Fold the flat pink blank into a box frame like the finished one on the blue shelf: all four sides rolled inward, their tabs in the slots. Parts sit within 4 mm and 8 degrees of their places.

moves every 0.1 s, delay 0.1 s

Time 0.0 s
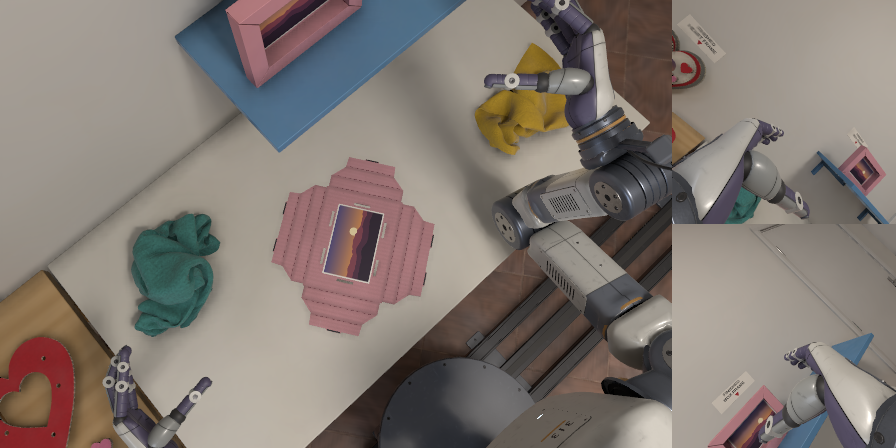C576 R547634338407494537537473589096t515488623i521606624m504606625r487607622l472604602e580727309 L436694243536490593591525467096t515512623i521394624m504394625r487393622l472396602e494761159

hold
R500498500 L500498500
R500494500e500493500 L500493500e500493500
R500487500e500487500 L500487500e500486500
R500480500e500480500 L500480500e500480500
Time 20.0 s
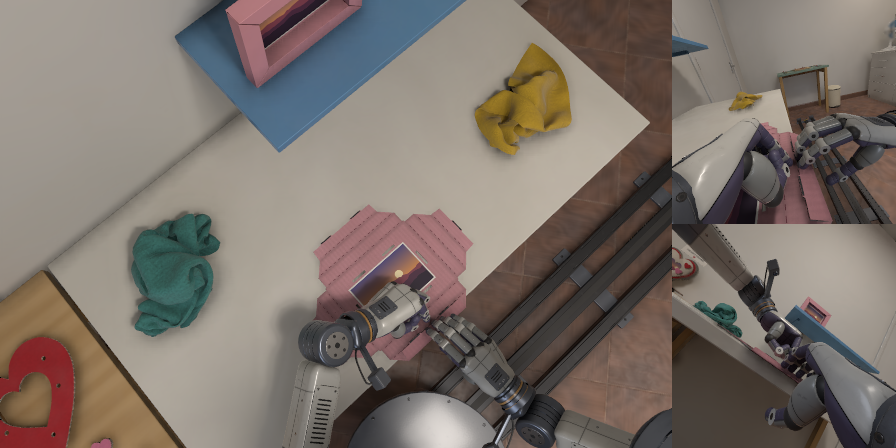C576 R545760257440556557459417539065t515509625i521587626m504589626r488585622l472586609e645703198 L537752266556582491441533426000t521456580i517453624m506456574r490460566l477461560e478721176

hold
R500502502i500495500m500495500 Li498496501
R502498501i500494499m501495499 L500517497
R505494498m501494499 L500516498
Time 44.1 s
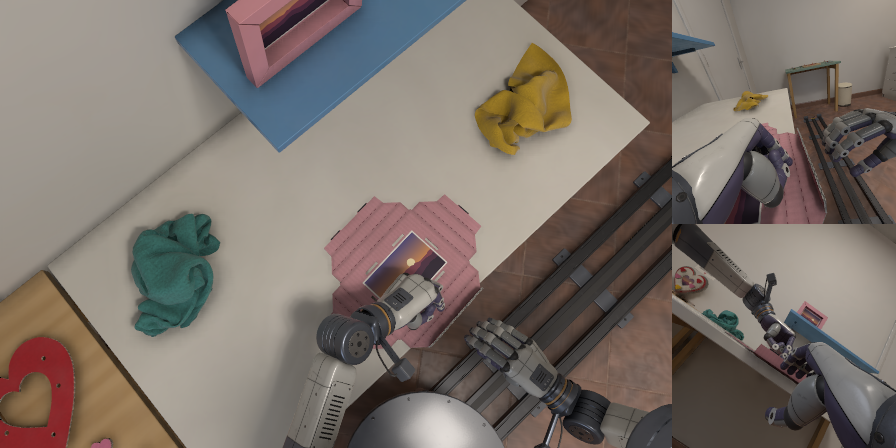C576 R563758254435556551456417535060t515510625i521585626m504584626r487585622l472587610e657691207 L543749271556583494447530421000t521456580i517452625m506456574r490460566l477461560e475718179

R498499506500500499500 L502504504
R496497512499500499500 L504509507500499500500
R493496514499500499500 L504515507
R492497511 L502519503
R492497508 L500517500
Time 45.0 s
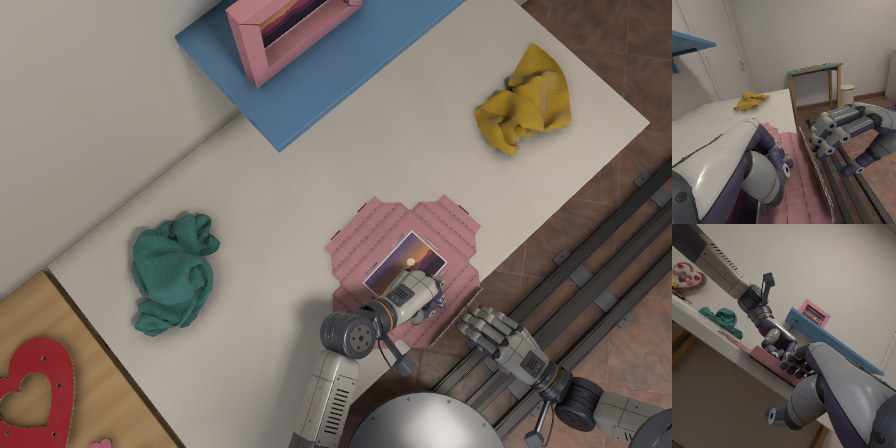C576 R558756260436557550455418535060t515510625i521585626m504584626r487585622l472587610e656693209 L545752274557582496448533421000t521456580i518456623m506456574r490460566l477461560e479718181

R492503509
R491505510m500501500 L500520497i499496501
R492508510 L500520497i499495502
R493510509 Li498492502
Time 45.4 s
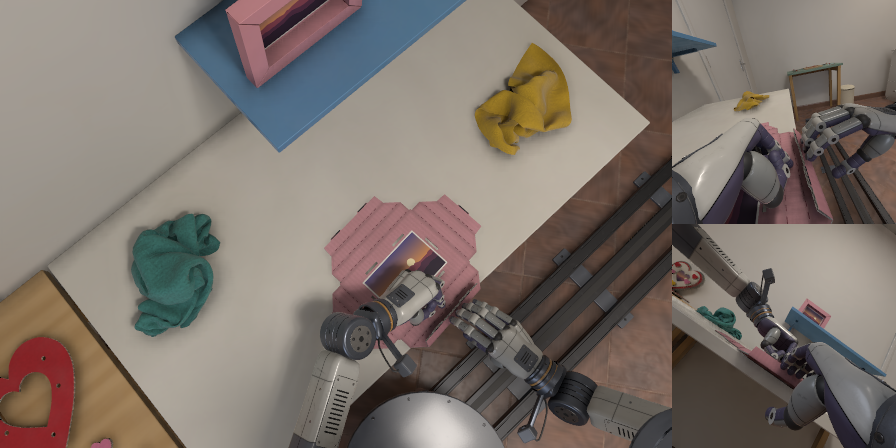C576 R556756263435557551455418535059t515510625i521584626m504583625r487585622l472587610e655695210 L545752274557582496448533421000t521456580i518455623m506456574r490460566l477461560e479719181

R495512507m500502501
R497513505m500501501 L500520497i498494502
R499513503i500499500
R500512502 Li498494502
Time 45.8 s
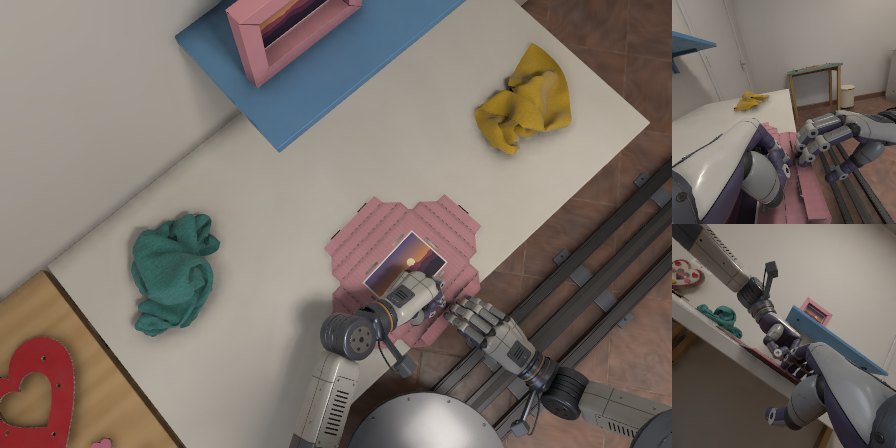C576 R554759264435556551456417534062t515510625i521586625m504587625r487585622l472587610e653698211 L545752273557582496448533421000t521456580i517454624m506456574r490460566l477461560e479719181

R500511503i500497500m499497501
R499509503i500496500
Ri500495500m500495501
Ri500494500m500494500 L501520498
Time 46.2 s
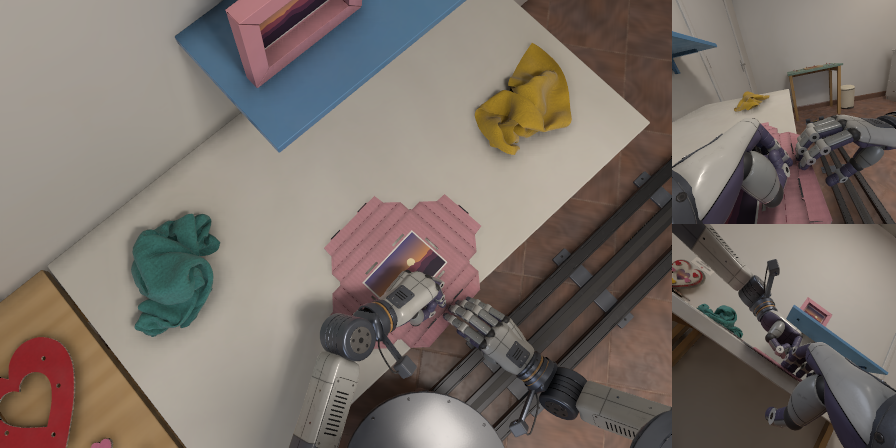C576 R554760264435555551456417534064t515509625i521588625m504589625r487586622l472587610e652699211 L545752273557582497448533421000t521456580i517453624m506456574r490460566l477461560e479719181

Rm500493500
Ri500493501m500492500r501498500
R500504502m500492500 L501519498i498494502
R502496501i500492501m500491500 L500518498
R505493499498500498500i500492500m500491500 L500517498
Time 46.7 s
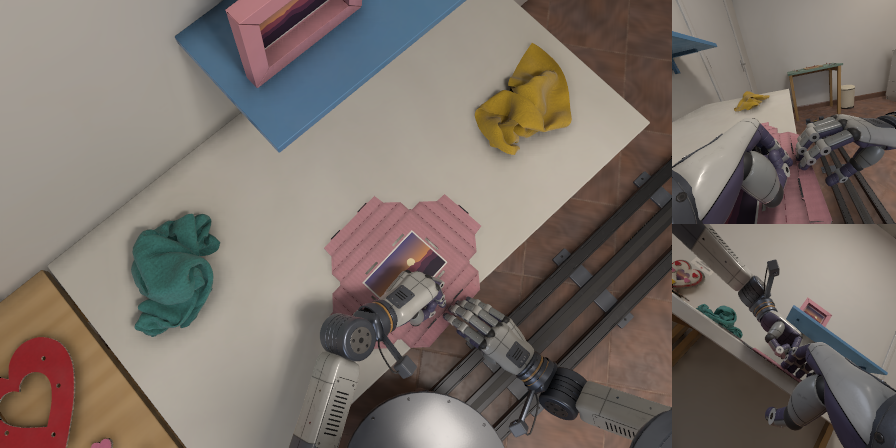C576 R554760264435556551456417534062t515509625i521586626m504587626r488585622l472587610e652699211 L545752273557582496448533421000t521456580i517453624m506456574r490460566l477461560e479719181

R508493495499500500500r499500500 L500516499
R512498491500500501500m500494499
R515503488502500503500i500502500e504494500
R514512490503500504500i500505500m500501500
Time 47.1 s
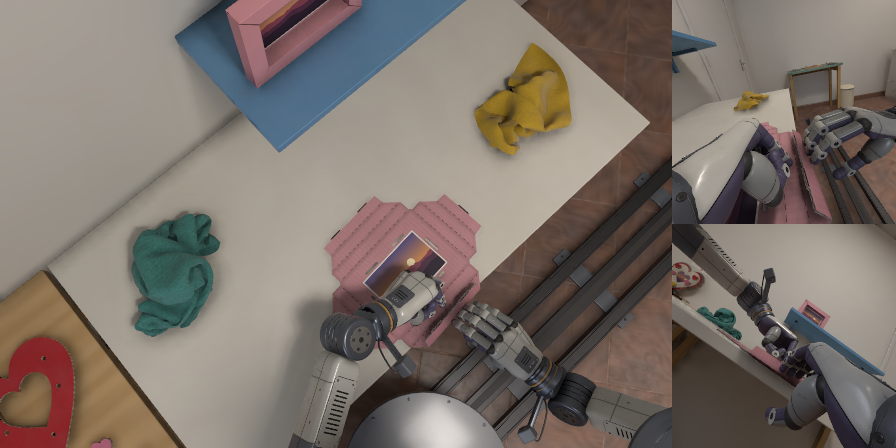C576 R557757261435555552456417534054t515509625i521579626m504579625r487584622l472587610e654695209 L545752273557582496448532421000t521456580i517453624m506456574r490460566l477461560e478719181

R510522493503500504500m500505500 L500517498
R502527500502500504500i500503500m500505500 L500519498i498493502
R494528506502500504500 L500520498497500501500
R488520512502500503500 L501521498
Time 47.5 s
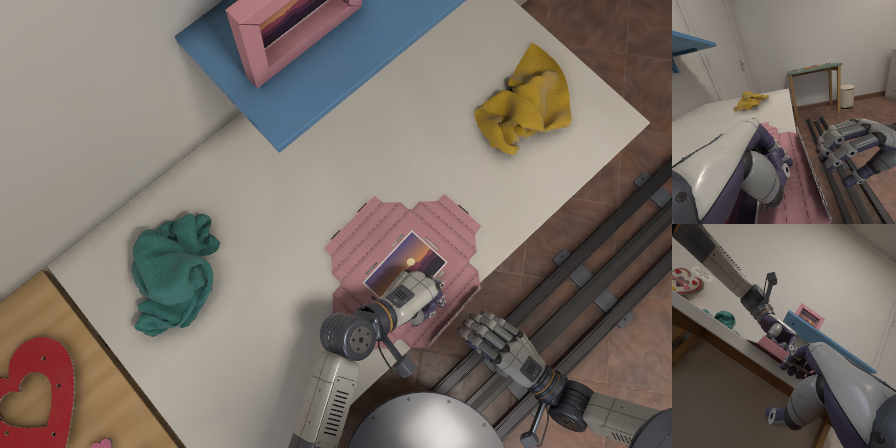C576 R560765259432549554461413530059t515510625i521584626m504583625r487584622l472587610e652699210 L545752273557582496448533421000t521456580i517453624m506456574r490460566l477461560e478719180

R486508515502500502500m500501500
R489496513 L501521497497500501500
R494488508500500501500
R498485504 L501521497496501501500
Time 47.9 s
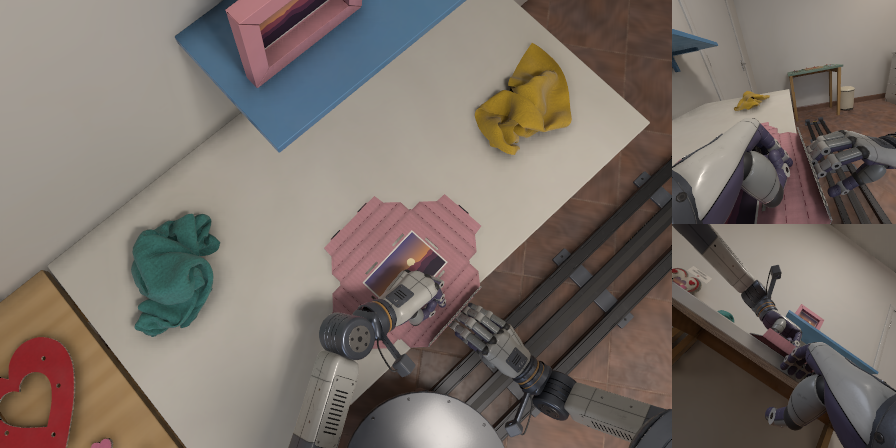C576 R555767263430546555464411528059t515510625i521584626m504583625r487584622l472587610e646705212 L545752273559581496449533420000t521456580i517453624m506456574r490460566l477461560e479719181

R498484504
R498485505m500505501
R497487505499500499500m500508501 L501521497497500501500i498492502
R496490506m500509501r500502500 L502521497496500501500
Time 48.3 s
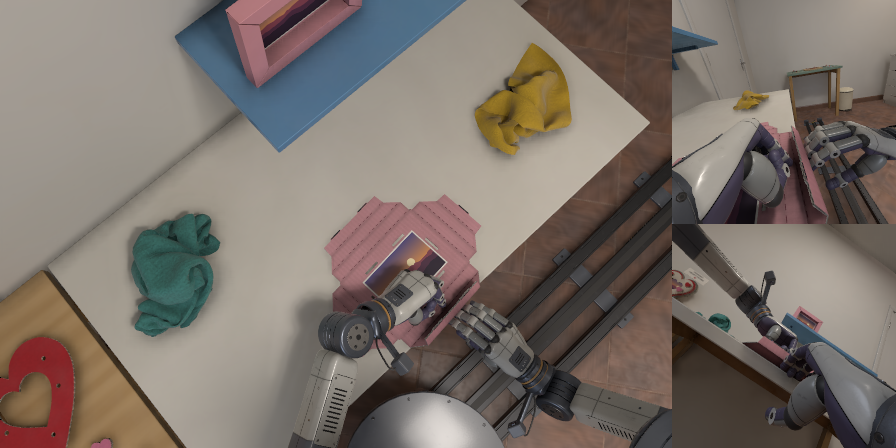C576 R555761263430546555464411528057t515510625i521584626m504579625r487582621l472587610e649702212 L545752273559580494449532420000t521456580i517453624m506456574r490460566l477461560e479719181

R496491507499500499500m500510501r500503500 L502521497
R496494507m500511501r500504500 L502521497i498491502
R497496506i500503500m500512501r500505500
Rm500513501r500506500 Li498492502
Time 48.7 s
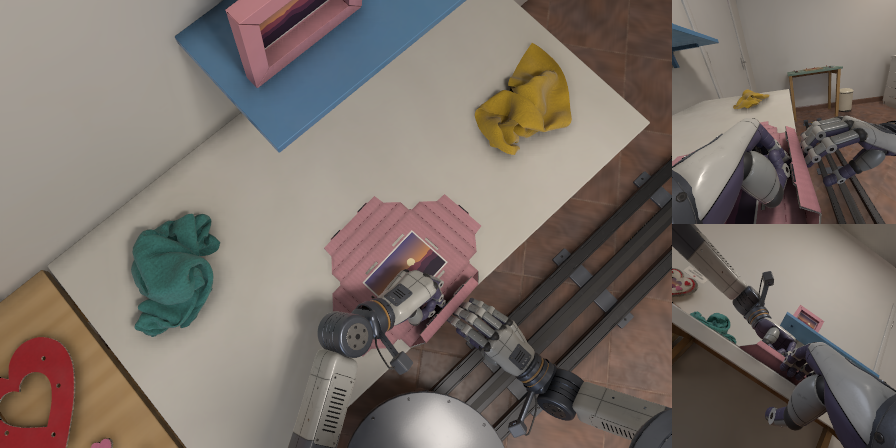C576 R554759264431548555463412530056t515510625i521582626m504579625r487582621l472587610e650700211 L544752273560580494449532420000t521456580i517453624m506456574r490460566l477461560e479719181

Ri500504500m500513501r500506500
Ri500503499m500513501r500506500
Ri500503499m500513501 Li498491502
Rm500513501r500505501
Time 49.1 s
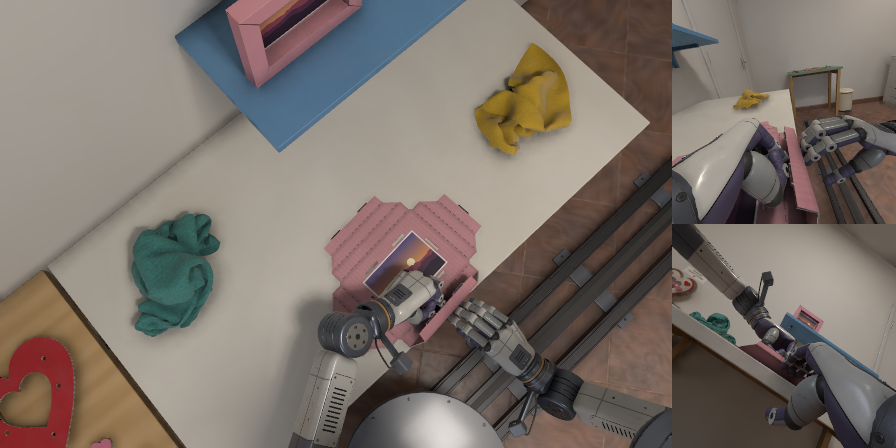C576 R554758264431547555463412529059t515510625i521584625m504582625r488584621l472587610e651700211 L545752273560580494449532420000t521456580i517453624m506456574r490460566l477461560e479719181

Ri500502500m499514501r500505501
hold
Ri500500501
Ri500499501
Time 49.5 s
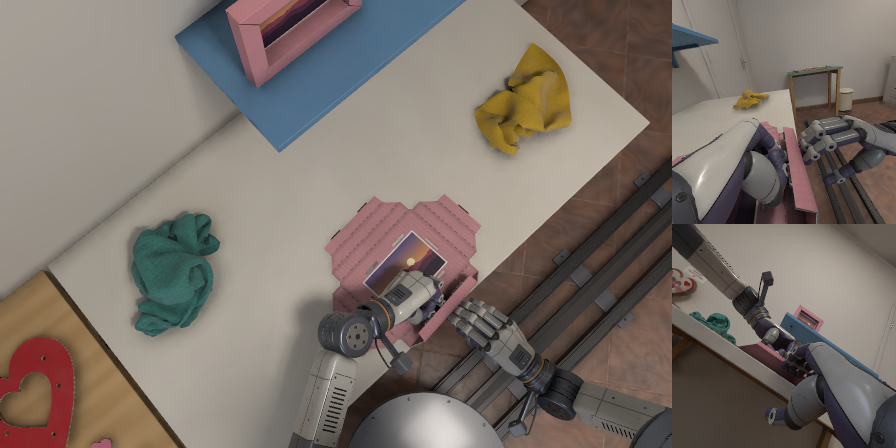C576 R554759264431547555463412530060t515510625i521586625m504583625r488585622l472587610e651700211 L545752273560580494449532420000t521456580i517453624m506456574r490460566l477461560e479719181

R500501502 Li498490502
R507506496500500499500i500499500m499513501 L501521497498501503500
R513511490499500498500 L500520498499501503500
R514513490m500511500r500500499 L500519499i497489502
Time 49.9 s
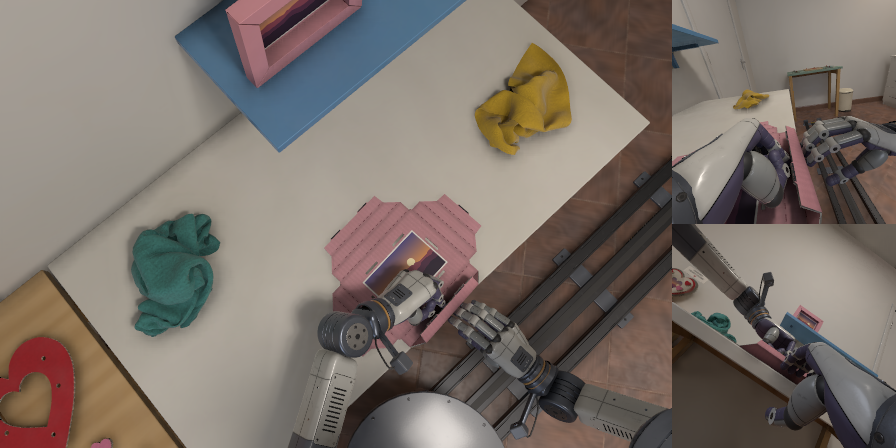C576 R556760262431548555462412530062t515510625i521585626m504588626r488589622l472587610e651700211 L544752273560580494449532420000t521456580i517453624m506456574r490460566l477461560e479719181

R511512494498499498500t500509500i500492500m500493500r500492499l500491500 L499516499498500503500i497489502
R508509500t500511500i500489500m501491499r500489500l500489500 L499511499499500504500i497488502
R506505505t500511500i500489500m500489499r500488500l500490499 L499505500500500504500i497487502
R504502508t500510500i500487500m500488500r500488500l500490499 L499497501502499505500e491498499
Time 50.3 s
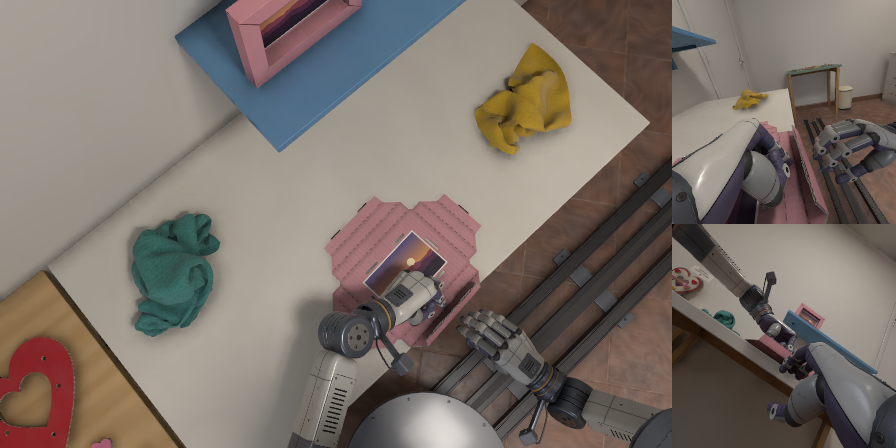C576 R560763260432550553460413531048t515518625i521576626m504586626r488580622l472577610e652699210 L544752273558581494448531421000t521456580i517451625m506456574r490460566l477461560e479719181

R503500508t500509500i500494500m500488500r500488500l500495500 L496490506504499507500i497487502
R503498508t500503500i500493500m500488500r500493500l500495500 L489485519507500509500i499495501
R503497507t500504500m500487500r500495500l500496500 L480487531510500511500i501505499
R502497508t500506498i500495499m500499499r500497500 L474495539512500513500i501508498e489478527
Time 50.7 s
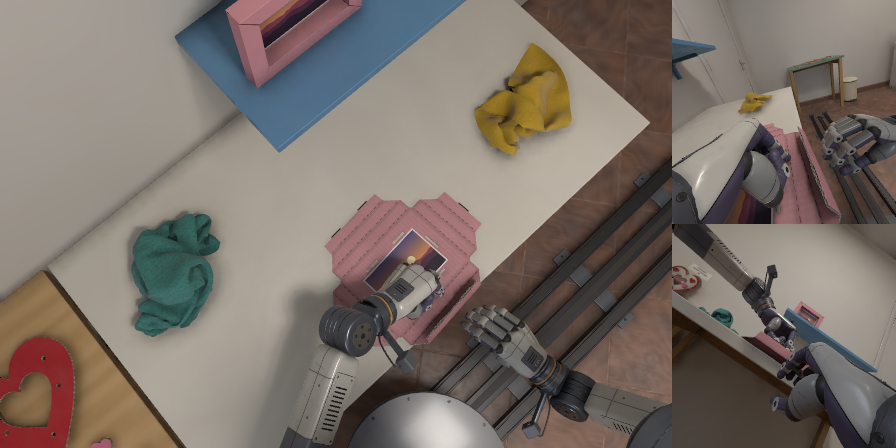C576 R561763263432550553460414531027t515526625i521565626m504571626r488567622l472569609e653698212 L541749278550587500445531423000t521456580i516444627m506456574r490460566l477461560e475717183

R502497509t500502500i500499500m500497500 L476503536511500512500e485476526
R501497509t500507498i500496499m500497499 L484509523505500506500e489482518
R501496509t501516495i500492497m500492498 L493512509501500500500e496492509
R502495508t500499500i500502500m500497500 L499511501i500501500e499497503
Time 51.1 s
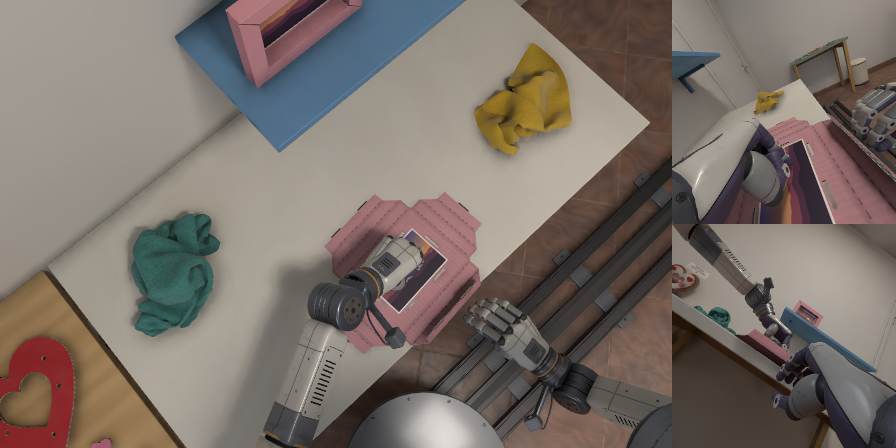C576 R562762266432550553460414531015t515533623i521561625m504565625r488565622l472566609e653697214 L533750290539592510441533426000t521456580i517451625m506456574r490460566l477461560e471709192

R502495507i500505501 L500511500e499498502
L500512500e500499502
L499514499e500500501
R500501501 L499515498
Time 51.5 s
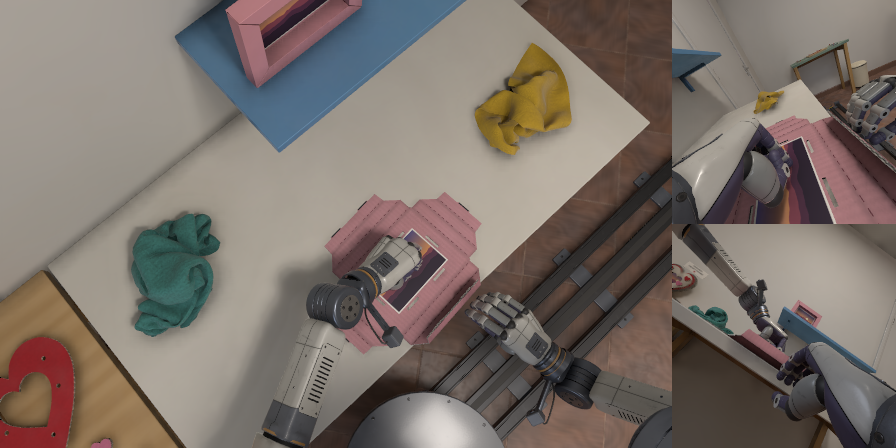C576 R563760268432550553460414531018t515531624i521563625m504564625r488565622l472566609e654696215 L533752290541591511442535426000t521456580i517453624m506456574r490460566l477461560e470707194

L499515498498500501500
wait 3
Li500498501
R500501503
Li499497501
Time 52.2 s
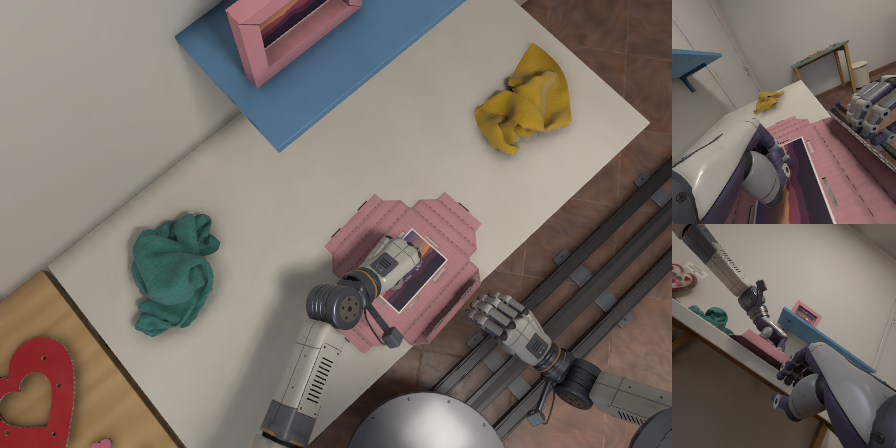C576 R563760268432550553460413531018t515530624i521564625m504564625r488565622l472566609e654697215 L533752290541591511442535426000t521456580i518453624m506456574r490460566l477461560e470707194

R500501503 Li499497501
hold
hold
R496497508500500501500 Li499496501
R493493513501500502500
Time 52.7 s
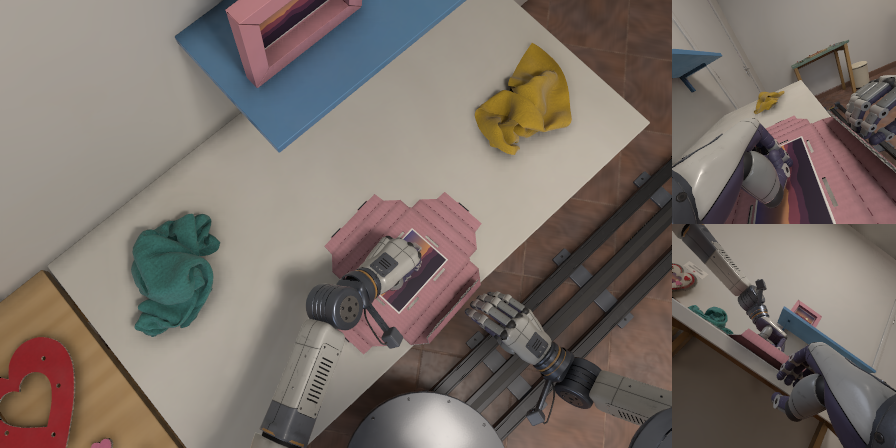C576 R563760269432550553460413531018t515530624i521564625m504564625r488565622l472566609e654697215 L533752290541591511442535426000t521456580i517453624m506456574r490460566l477461560e470707194

R493491513
R495493508500500500500 Li499495502
R496490506499500498500
R495486506498500498500m500504501e508490503
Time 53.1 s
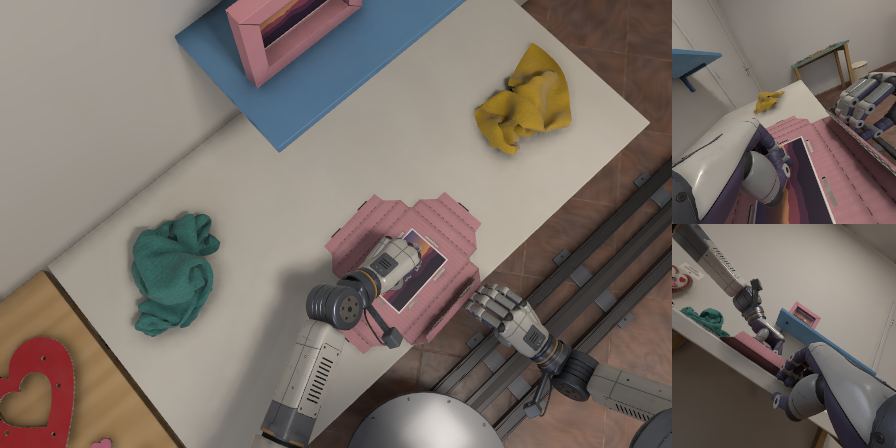C576 R560756272431549554461413530017t515530624i521564625m504561624r488564622l472566609e654697216 L533752290541591511442535426000t521456580i517453624m506456574r490460566l477461560e470707194

R494483508497500497500
R493483509497500497500m500506502
R491484511498500497500
R488486512498500498500m500507503r500503501
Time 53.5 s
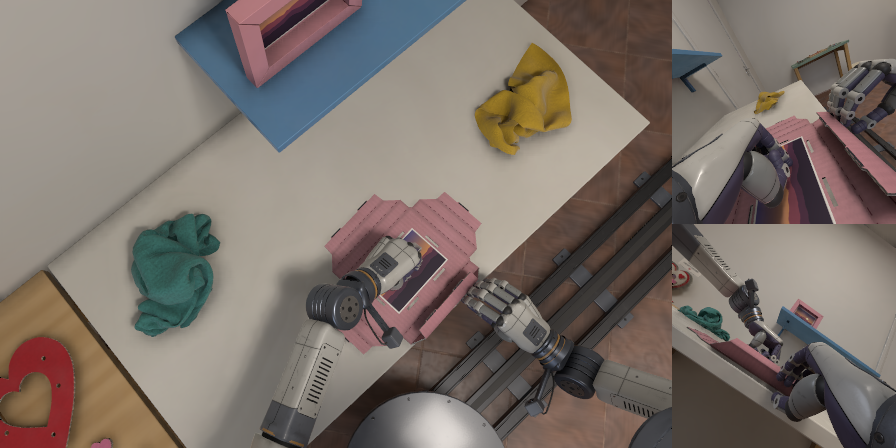C576 R559750274433553552458415533016t515530624i521562625m504560624r488563621l472566609e657693217 L533752290541591511442535426000t521456580i517453624m506456574r490460566l477461560e470707194

R487489514500500500500i500503501m500508503 L500514499
R486493515503500504500i500505501m500509503 L500513499e500498501
R485497515505500506500m500509503r499503501 Le497496502
R486500514505500507500i501506502r499500500 L500512499
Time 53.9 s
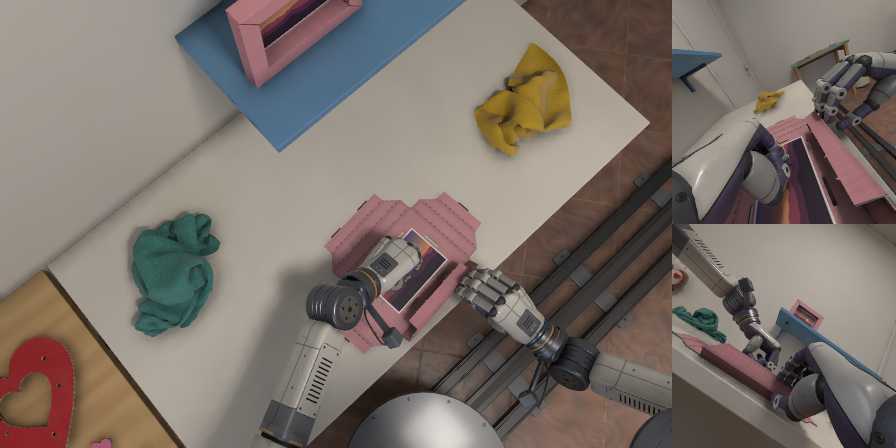C576 R554746278433551553459414532017t515530624i521561625m504562624r488565622l472566609e656694218 L533752290541591511442535426000t521456580i517452625m506456574r490460566l477461560e469707194

R490501511504499505500m499509504r500499500 Li499497501
Ri500499500
Li500498501
Ri499497499m500497499 Li499497501
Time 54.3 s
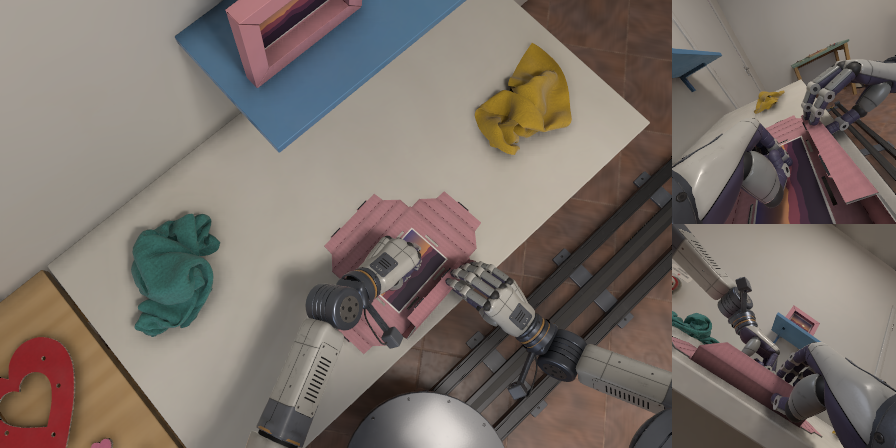C576 R552746281430545555464411527025t515528624i521567626m504570628r487565622l472566609e653698220 L533752290541591511442535426000t521456580i517452625m506456574r490460566l477461560e468705195

Ri500497499m501494497r500499499
R498502503t500504499i500495499m501493497r500498499l500494500
Rt501508498i500494498m500495498
Ri500495499m500497499r500500501
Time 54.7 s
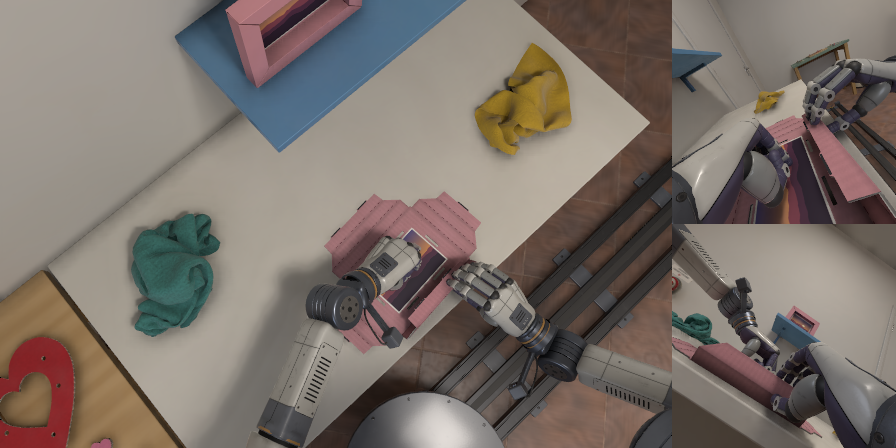C576 R551746281430545555464411527022t515528624i521565626m504565626r487564621l472563609e653698221 L533752290541591511442535426000t521456580i517452625m506456574r490460566l477461560e468705195

hold
Rr500499500
Rr500498499
hold
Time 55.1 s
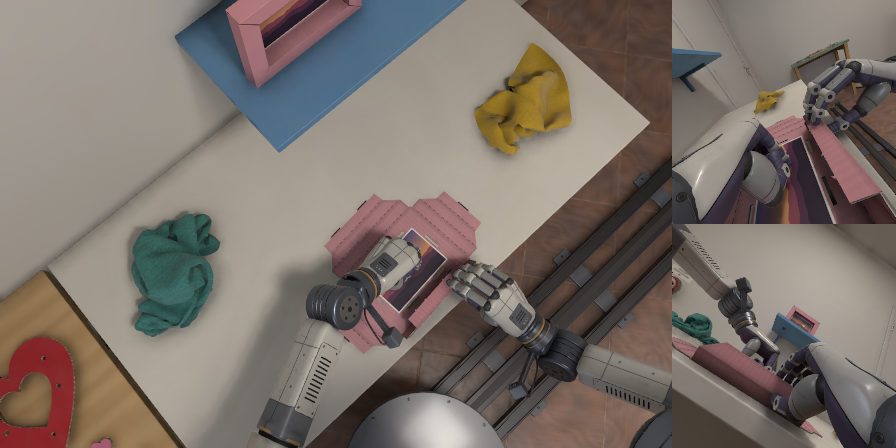C576 R552746281430545555464411527021t515529624i521564626m504565625r487564622l472560609e653698221 L533752290541591511442535426000t521456580i517452625m506456574r490460566l477461560e468705195

hold
hold
R498501503499501500500
R501498501498500498500
R504494498496500496500
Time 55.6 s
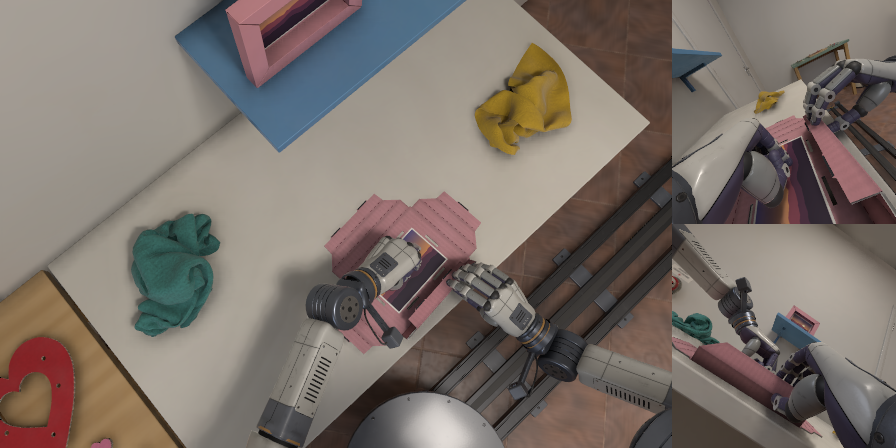C576 R552746281430545555464411528021t515529624i521564625m504565625r487563622l472560609e653698220 L533752290541591511442535426000t521456580i517452625m506456574r490460566l477461560e468705195

R508493494m500498499
R512495491i500498499
R515501488499500499500t499497502i500503501m500501501r500502500l500506500
R515505487499500498500
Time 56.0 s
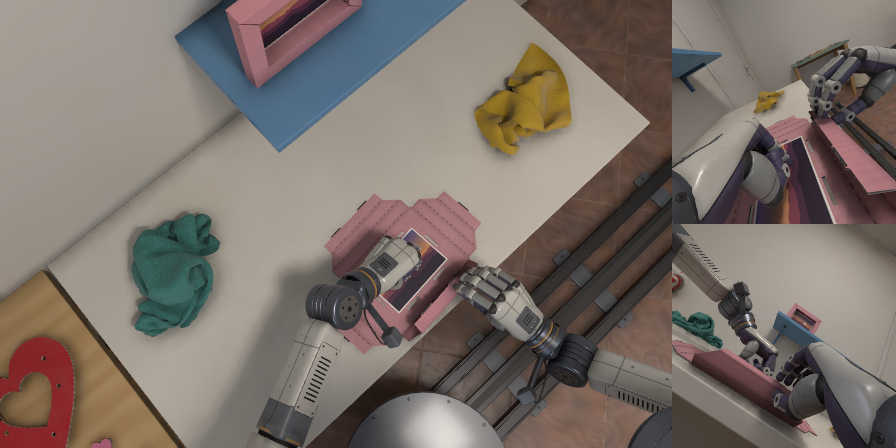C576 R554743278432550553461413531012t516534623i521560624m504563624r487562621l472560609e657693218 L533752290541591511442535426000t521456580i517452625m506456574r490460566l477461560e468705195

R512510490498500498500
R509513493498500498500t500499500
R505514497
R502511499
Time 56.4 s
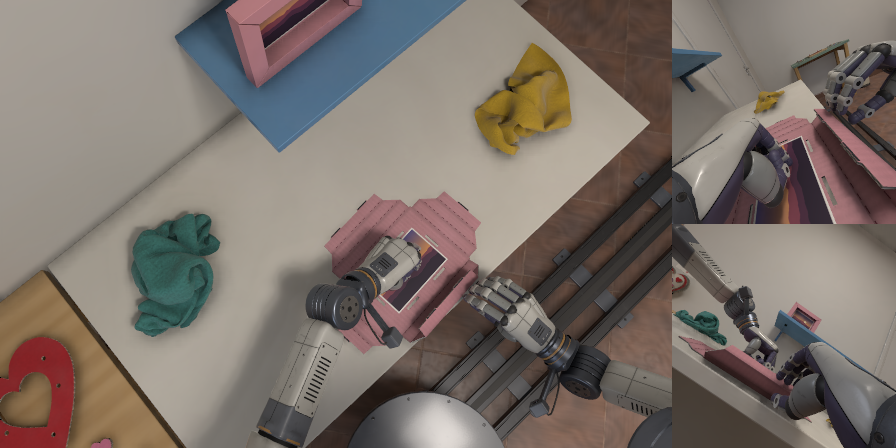C576 R559746273433552552459415532019t515529625i521564626m504564626r487564621l472566609e659690216 L533752290541591511442535426000t521456580i517452625m506456574r490460566l477461560e468705195

hold
hold
R500501502
L500501502500500500500
hold
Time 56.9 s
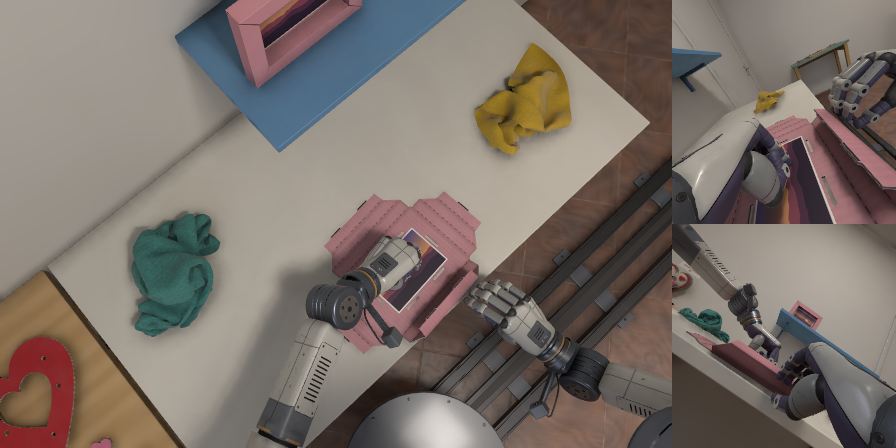C576 R560749273433553552458415532019t515529625i521564626m504564626r487564621l472566609e658691216 L533752290541591511442535426000t521456580i517452625m506456574r490460566l477461560e468705195

Li500498500
Li500501500
R500500499
L501504498499500500500i499497501
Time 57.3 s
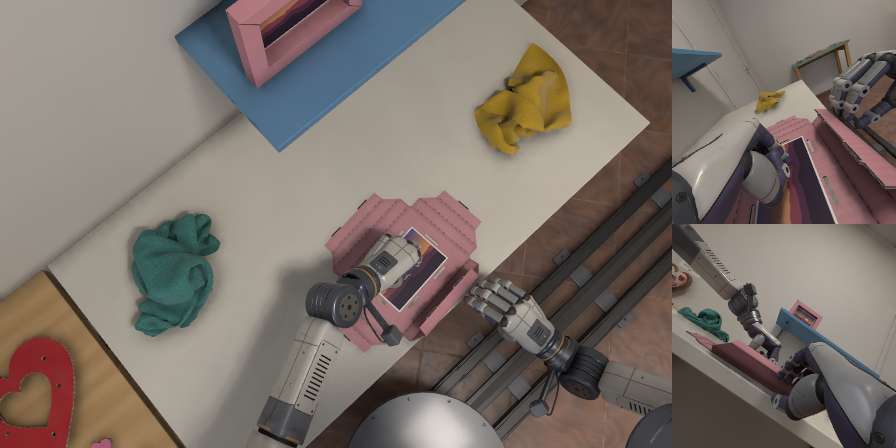C576 R560749273433553552458415533019t515529625i521564626m504564626r487564621l472566609e658691216 L533752291541591511442535426000t521456580i517450625m506456574r490460566l477461560e468705195

R500502499 L501509497498500501500i500501500
R500502499 L501512496
R500502499 L501513497i500502499
Li501503499
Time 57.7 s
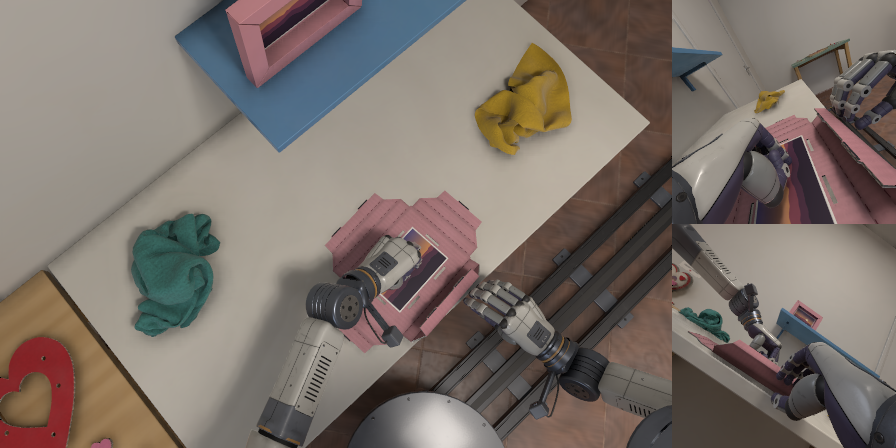C576 R560749272433553552458415533019t515529625i521564626m504564626r487564621l472566609e658691216 L533752291541591511442535426000t521456580i517449626m506456574r490460566l477461560e468705195

hold
hold
R498503504 Li500504499
R495504506
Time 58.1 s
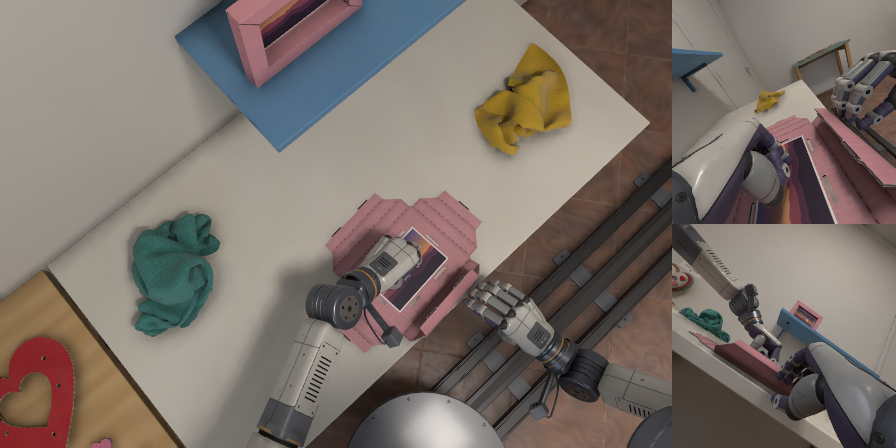C576 R560749272433553552458415532019t515529625i521564626m504564626r487564621l472566609e658691216 L533752291541591511442535426000t521456580i517449625m506456574r490460566l477461560e468706194

R492500509501500501500 Li500504498
R489494511501500502500 Li501506498
R487491513501500502500
R487492513501500502500
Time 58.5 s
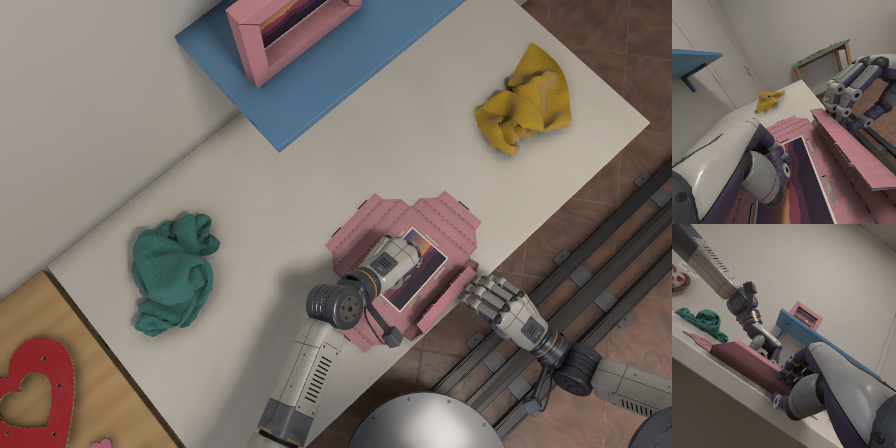C576 R557748275432551553460414531018t515529625i521564626m504562625r487564621l472566609e657693217 L533752291541591511442535426000t521456580i517449625m506456574r490460566l477461560e468706195

R491496510m500503501 Li501507497
Ri500502500 Li501507497
R498500503m499504501
Ri500503500 L501513496i502510496
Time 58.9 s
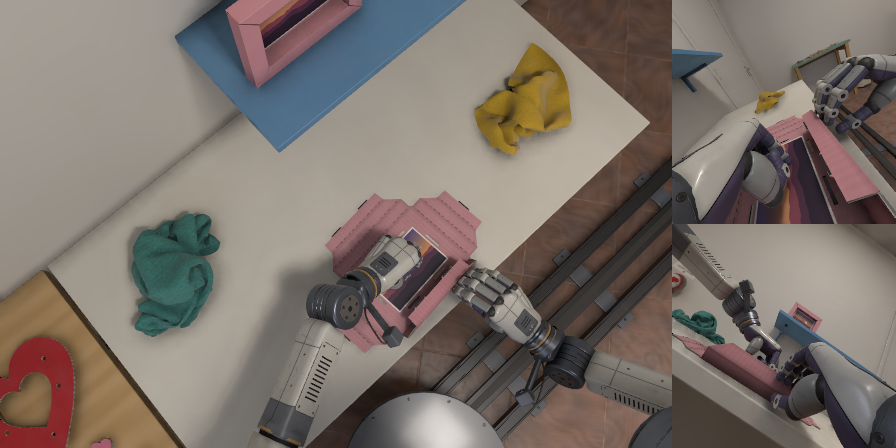C576 R554747278431550553461413531017t515530625i521562625m504562624r487564621l472566609e655695218 L533752291541591511442535426000t521456580i517450625m506456574r490460566l477461560e468706195

Ri500504501
R498500504m500505502
R496500506501500501500 L501513496497501501500i502511496
R493499507502500503500i500504501 Li502512495
R492500508503500503500m500505502 Li502514494
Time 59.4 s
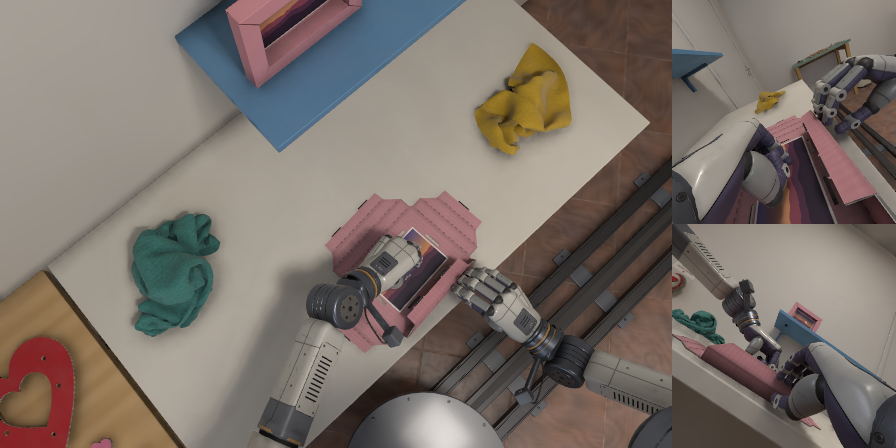C576 R553747278431549553461413530018t515530625i521563625m504563625r487564621l472566609e655696218 L533752291541591511442535426000t521456580i517450625m506456574r490460566l477461560e468706195

R493500507502500503500 Li502512495
Li502513495
Ri500499500 Li502513494
Rm500506503
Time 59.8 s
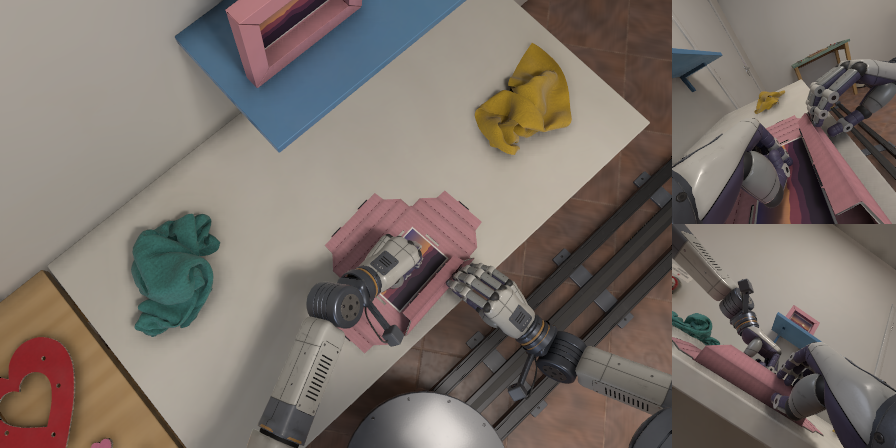C576 R551746280430545555465411528020t515530625i521566626m504562624r487564621l472566609e653699219 L533752291541591511442535426000t521456580i517452625m506456574r490460566l477461560e469705195

Ri500498500
Rm500507503 Li503514494
R499499502
R499497501499499499500 Li503515494
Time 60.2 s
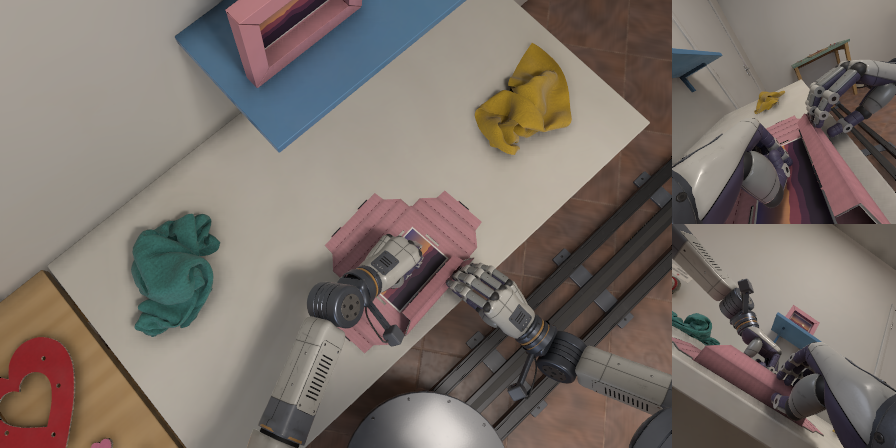C576 R551746280430545555465411528019t515530625i521564626m504563625r487564621l472566609e653699219 L533752291541591511442535426000t521456580i517452624m506456574r490460566l477461560e469705195

R499498501498499497500 Li503513494
R499501502497500495500m499503502
R499503502496500495500m500497499
R498503502496500495500t500501500i500498499m500495498 Li502508496
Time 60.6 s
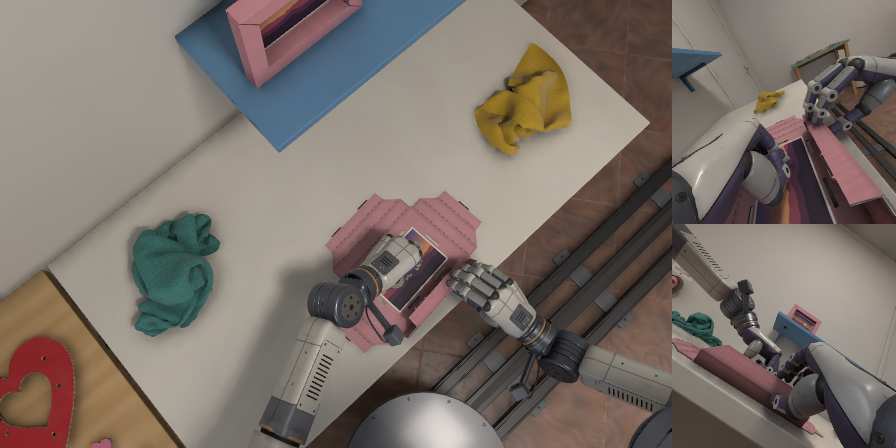C576 R552745280431548554462412529023t515529625i521565626m504569627r487564621l472566609e654697219 L534752291541591511442535426000t521456580i518455624m506456574r490460566l477461560e469705195

R498504502496500495500
R499504502496500495500t499501500i500497499m500497499 Li502510495
R499504502m500497499 Li501511495
R499504502 Li500509496
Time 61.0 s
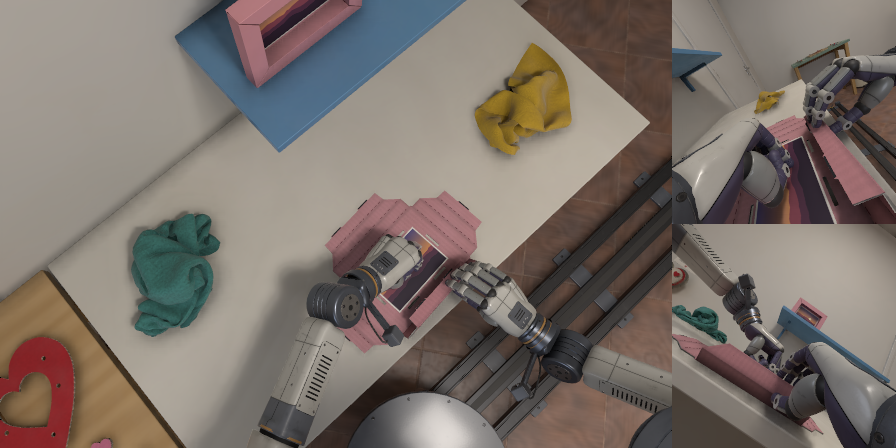C576 R551746280434555551457416534021t515530624i521565625m504566626r487565621l472566609e655696218 L533752291541591511442535426000t521456580i519455623m506456574r490460566l477461560e469705195

Ri500497500m500497499
Ri500496500
Ri500496499 Li501507496
hold
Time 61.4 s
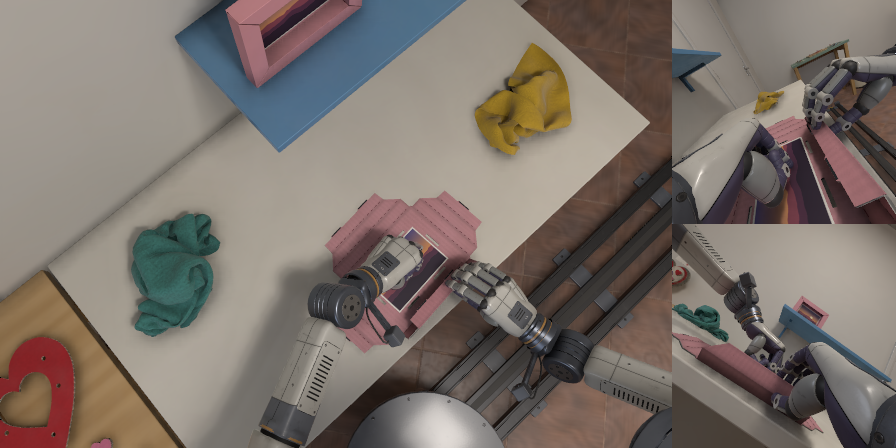C576 R551746280434556551456417534020t515530625i521565626m504564625r487565621l472566609e655696218 L534752291541591510442535426000t521456580i518456623m506456574r490460566l477461560e469705195

Li502508496
Rm501498499 Li502509496
Li501509496
hold
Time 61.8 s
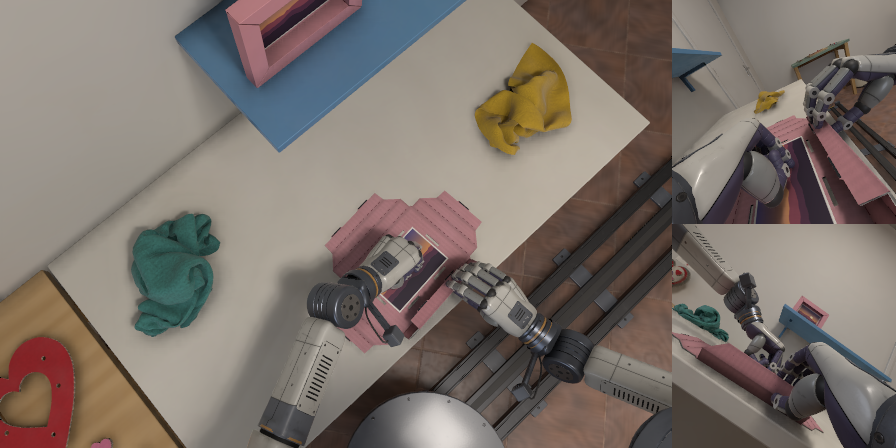C576 R551746280434556551456417534019t515529625i521564625m504564625r487565621l472566609e655695218 L533752291541591511442534426000t521456580i522458622m506456574r490460566l477461560e468705195

Ri499497500 Li498506497
Rt500501499m500499500
Li499503498
Li501503498
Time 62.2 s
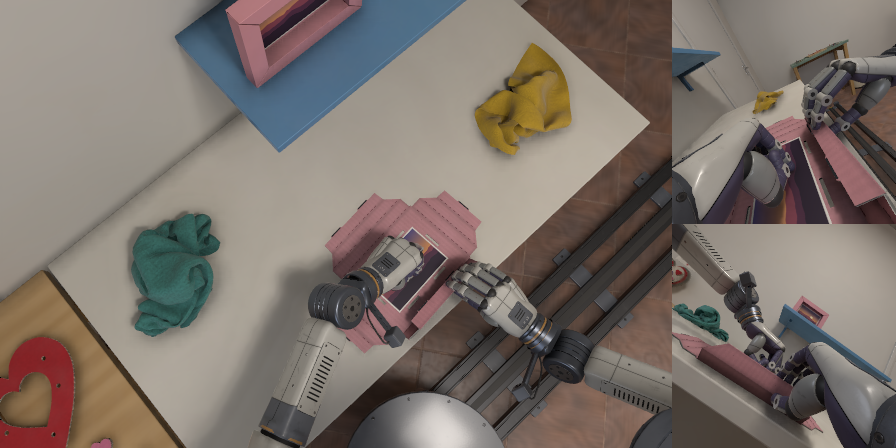C576 R552746280434556551456417534019t515529625i521563626m505563625r487565621l472566609e655696218 L534752290541591510442534426000t521456580i519461621m506456574r490460566l477461560e469705195

Ri500498499m499499500 Li500502499
Rt500502500 Li498500500
Rt500503500 Li498499500
hold
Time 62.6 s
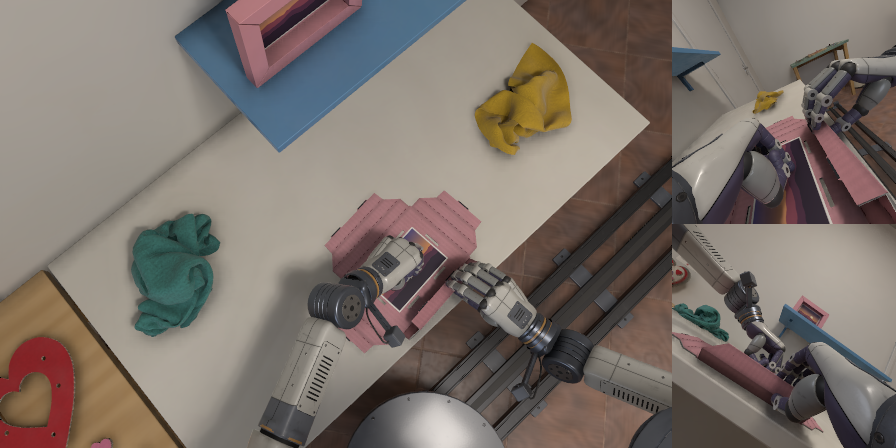C576 R551746280434556551456417534020t515529624i520563625m504563625r487565621l472566609e655696218 L534752290541591510442534426000t521456580i519461621m506456574r490460566l477461560e469705195

Ri501498500m500500501 Li499499500
R499501502 Li498499501
R501497500501500501500
R504493498502500502500
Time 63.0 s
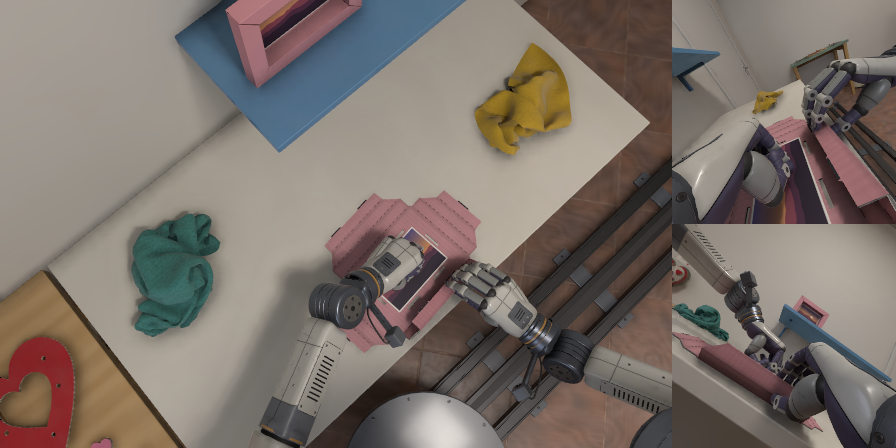C576 R552746280434556551456417534020t515529624i521563625m504564626r487565621l472566609e655695218 L534752290541591510442534426000t521456580i519461620m506456574r490460566l477461560e469705195

R509493493502500503500t500504500i500499500 Li499500500
R513496490502500503500i500501500 Li499499500
R515501488t500501500i500502500m500501499 Li498497501
R514506488t500499500
